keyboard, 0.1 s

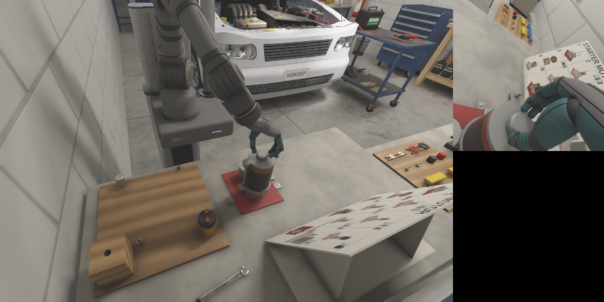R 113 376 422, 0 100 -1, 99 0 -15, 31, tips 12 17 105, 18 60 105, 3 61 105. Base. Camera 1379, 3 67 74, 100 -4 0

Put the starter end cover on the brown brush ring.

> r3 z16 thumb 0 -2 0 index 0 2 0 middle 0 2 0
